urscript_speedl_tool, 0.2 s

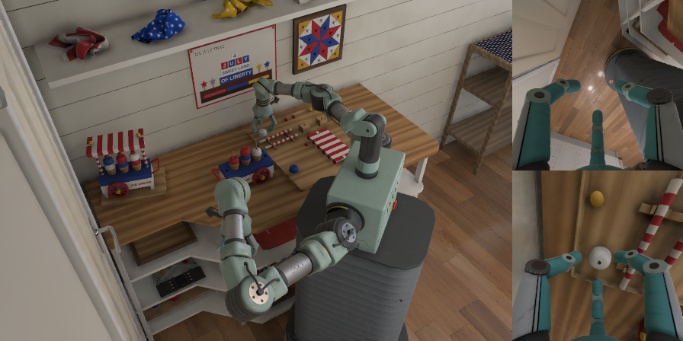R -32 1345 1742, -5 99 11, 23 12 -97, 55, tips 0 -35 146, 31 18 146, -31 17 146. L -102 1116 859, 0 100 0, 1 0 100, 60, tips 0 38 147, 33 -18 146, -33 -19 147. Base. Camera 1395, -3 68 73, 100 4 0

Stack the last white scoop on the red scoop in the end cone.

speedl(in_tool([0.001, 0.007, 0.054, 0.00, 0.00, 0.00]), a=5) # right
rq_move(157) # right
set_thumb([0.000, 0.000, 0.000]) # right
set_index([0.000, 0.000, 0.000]) # right
set_middle([0.000, 0.000, 0.000]) # right
speedl(in_tool([0.000, 0.000, 0.000, 0.00, 0.00, 0.00]), a=5) # left
rq_move(148) # left
set_thumb([0.000, 0.000, 0.000]) # left
set_index([0.000, 0.000, 0.000]) # left
set_middle([0.000, 0.000, 0.000]) # left
set_base([0.000, 0.000, 0.00])
